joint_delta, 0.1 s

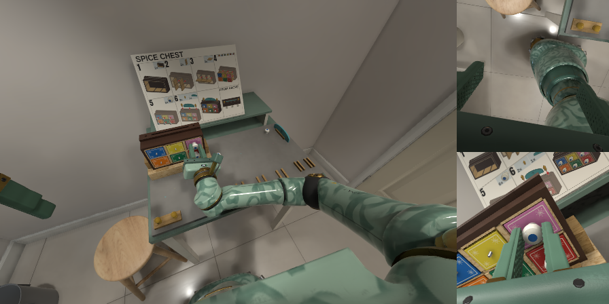R joints 50 18 -83 102 -19 -92 -45, 548 -9 946, 100 8 -1, 7 -94 -33, 22. L joints 147 69 -109 136 161 -119 106, 307 275 1126, 0 0 -100, 0 -100 0, 110. Torso joints 311. Base. Head -16 48. Camera 152 -21 1345, 64 -18 -74, -27 -96 0

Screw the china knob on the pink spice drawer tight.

R435485574497436561722496 L499500500500499501500500 B500500500 E501500
